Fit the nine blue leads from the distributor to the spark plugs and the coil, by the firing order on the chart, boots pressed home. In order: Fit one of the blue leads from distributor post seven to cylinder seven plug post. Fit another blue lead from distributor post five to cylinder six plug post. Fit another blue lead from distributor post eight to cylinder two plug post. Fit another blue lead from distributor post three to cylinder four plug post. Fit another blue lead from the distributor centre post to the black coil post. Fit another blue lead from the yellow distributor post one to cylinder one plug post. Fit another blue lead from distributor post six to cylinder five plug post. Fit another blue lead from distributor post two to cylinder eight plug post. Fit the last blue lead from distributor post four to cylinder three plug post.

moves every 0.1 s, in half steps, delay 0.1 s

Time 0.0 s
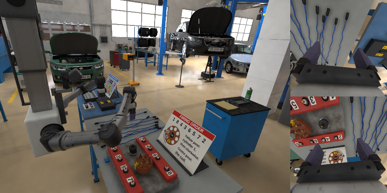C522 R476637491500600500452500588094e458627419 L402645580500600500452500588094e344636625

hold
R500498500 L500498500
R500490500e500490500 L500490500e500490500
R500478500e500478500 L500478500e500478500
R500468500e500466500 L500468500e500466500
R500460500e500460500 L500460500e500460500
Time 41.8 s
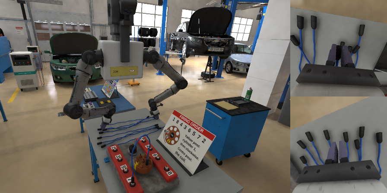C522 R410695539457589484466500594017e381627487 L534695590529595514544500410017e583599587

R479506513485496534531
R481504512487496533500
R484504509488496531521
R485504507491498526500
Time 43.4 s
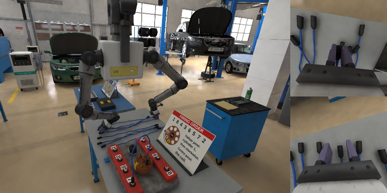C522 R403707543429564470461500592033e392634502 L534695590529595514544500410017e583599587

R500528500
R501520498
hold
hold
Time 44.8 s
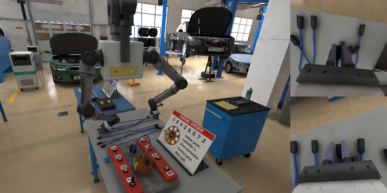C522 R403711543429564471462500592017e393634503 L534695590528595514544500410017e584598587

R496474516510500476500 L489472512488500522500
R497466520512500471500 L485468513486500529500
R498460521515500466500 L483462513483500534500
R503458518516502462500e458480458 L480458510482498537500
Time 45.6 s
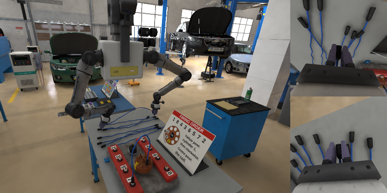C522 R409697545468594488467500594017e377626486 L527682588489599494548500412017e592581594

R594488430511520461500e493472442 L481498395495484510500
R595488428509520462500e498472444 L481498393493484511500
R597482427507522460500e496472451 L480496391492486509500
R595474428507522460500e492474459 L480496391494486508500
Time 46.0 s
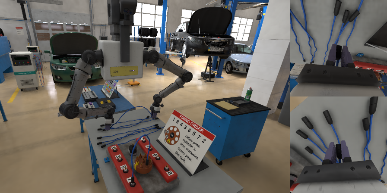C522 R426695532491600498479500598017e377622477 L523682569483598489556500417017e592584588

R594458430505522461500e491476463 L479492396494486508500e500526450
R594444430504522463500e494476464 L482488397492484509500e498522452
R591438427500522466500e499478469 L488486397492484509500e499516456
R588442424499522469500e504480472 L493484393490484509500e499514456
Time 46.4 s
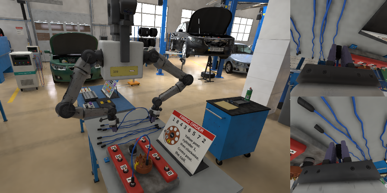C522 R448684515522598501498500600017e375615467 L519679543478596481566500425017e592590576

R587452415498526473500e511486474 L501482385488482510500
R585462408498528478500e520488475 L508480381489480512500
R584470404496528480500e527492477 L513480377487482512500
R583474402497528482500e532496480 L515480375484480511500
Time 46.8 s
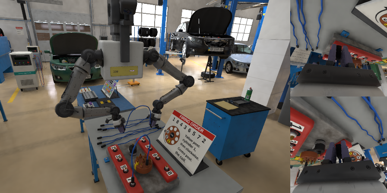C522 R464675499537593495514500599017e378613463 L519676522475593472574500433017e592591569

R583474402495528483500e537498483 L514482373484480511500
R582474404495528483500e540500486 L513482375486480510500
R583474402493530483500e545502489 L515480376486480508500
R583474402493530483500e550504491 L513480377484480509500
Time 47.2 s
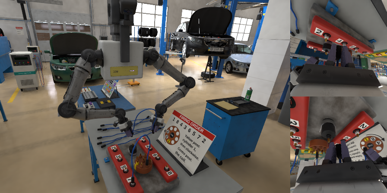C522 R482670478546587483534500594017e385612459 L522672495472587459583500444017e591593559

R582474404491528484500e554502492 L514482379483482507500
R578478406492526486500e558502493 L514486381485482507500
R571490410492522488500e557502495 L516498393487484506500
R559504420493516492500e553502497 L515516412491488505500
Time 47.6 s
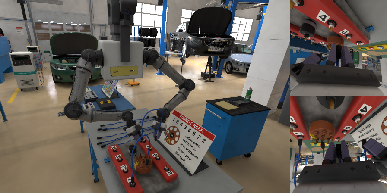C522 R499665457551580469553500585017e397613457 L524669469474580446590500457017e587596548

R546520436494510495500e546500499 L515534437494492502500
R534530452 L513542452
R522532468 L508540471
R513526480500500500500 L503532482
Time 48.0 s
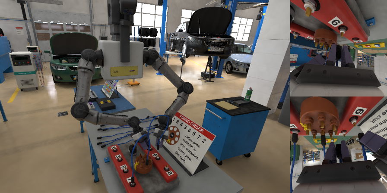C522 R510669442551577462560500580017e408613457 L528676453476577441593500462017e581601538

R507514489 L502518493
R501506498 L502508499
L500500500498500501500
L498500501
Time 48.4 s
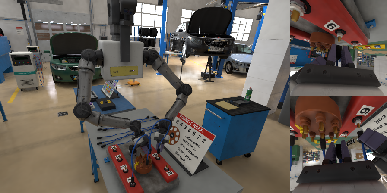C522 R512671440551577462560500580017e409613457 L528679452476577441593500462017e579602537

hold
hold
hold
hold
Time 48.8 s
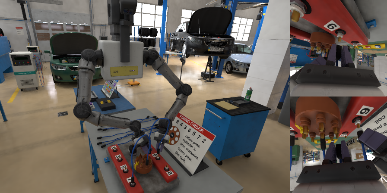C522 R512671440551577462560500580017e409613457 L528679452476576440593500462017e579602537

hold
hold
hold
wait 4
R500504500 L500502500
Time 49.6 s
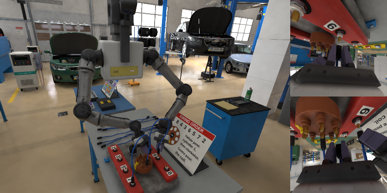C522 R511671440551577462560500580017e409613457 L528679452476576440593500462017e579602537

R500508500 L500504500502500499500
R500510500 L501506502
R502508499
R500508500 L501506502
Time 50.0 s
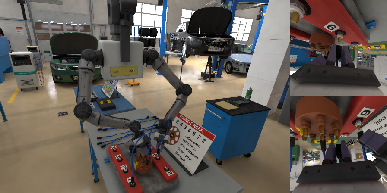C522 R511673440551577461560500580017e409614458 L528680452476577441593500462017e579602537

R500508500 L500506500
R500508500 L500506500
R500508500 L500506500
R500508500 L502508499
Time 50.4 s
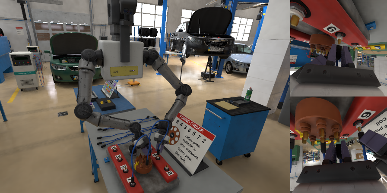C522 R512675440551577461560500580017e410614458 L528681452476577441593500462017e579603537

R500510500 L500508500
R500510500 L500510500
R500510500 L500510500
R500510500 L500510500
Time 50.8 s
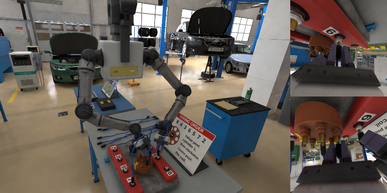C522 R512677440551577462560500580017e410615459 L528683452475576440593500462017e577604537

R500510500 L502512501
R500512500 L502512501
R500514500 L502514501
R500514500 L502514501
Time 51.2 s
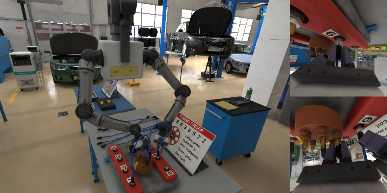C522 R511678440552576461560500580017e411616460 L528684451475576440593501462017e577605537

R500518500 L502518501
R500520500 L502520501
R500522500 L502520501
hold
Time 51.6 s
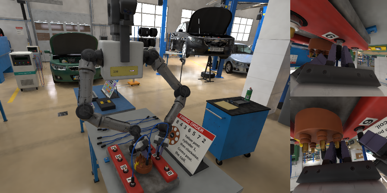C522 R511680440552576461560500580017e411616461 L528686451475576440593501462017e576605537

L502516501
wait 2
R500506500 L502506501
R500500500 L500498500
R500498500
hold
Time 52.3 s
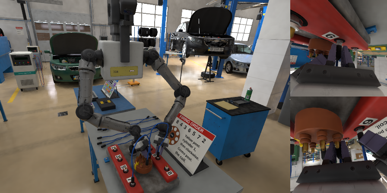C522 R511680440552576461560500580017e411616461 L528686451476577441593500462017e576606537

hold
R500498500500502500510 L500498500500500500510
R500498500500502500506 L500498500500500500506
hold
hold
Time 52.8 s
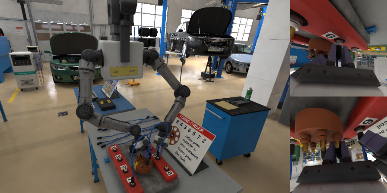C522 R511680440551577461561500580017e411616461 L528686451476577441593500462019e576605536

hold
L500500500
hold
hold
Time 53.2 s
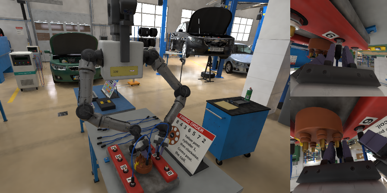C522 R511679440551577461561500579023e411616461 L528685451476577441593500462023e576605536

R495492506e491494492 L502492508
R484478517 L502478522
R473462529500498500500 L501462539
R463450544 L493448554
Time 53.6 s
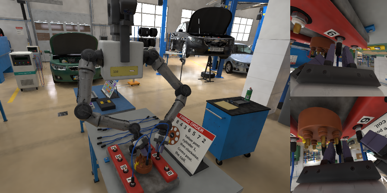C522 R509676442551577461561500580023e409615460 L528682454476577441593500462023e578604539

R450452563501492504505 L486450573503504497506
R437472582504482507500e438490494 L478464594509510495500
R423498592508474512512e436488494 L474484610513514494512
R415518594509470516500e437488498 L478502615515516493500
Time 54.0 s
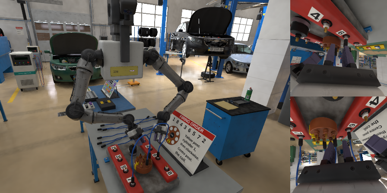C522 R496668459551580469551500586031e393614458 L524672474475581446590499457024e586599553

R414528597509466516511e442490501 L481512618517516493518
R412532595507464517500e447490503 L481514618517518493500
R412534595506464519507e454492506 L481514618516518491507
R412534595506466519500e461494508 L483514618517518489500
